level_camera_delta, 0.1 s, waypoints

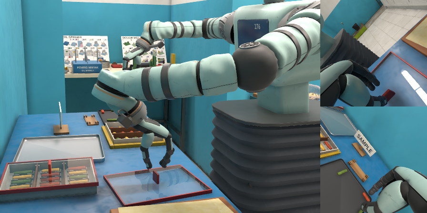R -109 202 1474, 0 100 -1, -91 0 -42, 9, tips 13 24 105, 13 54 105, 5 37 62. L -2 310 799, 0 100 1, -92 0 -39, 22, tips 13 -22 105, 17 -56 106, 3 -57 105. Base. Camera 1166, 0 22 98, 100 -2 0

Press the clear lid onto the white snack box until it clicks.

R500500500500500500499t500501500i499500500m500500499 L500516501500500500501t500500500i500500500m500500500 B500500500
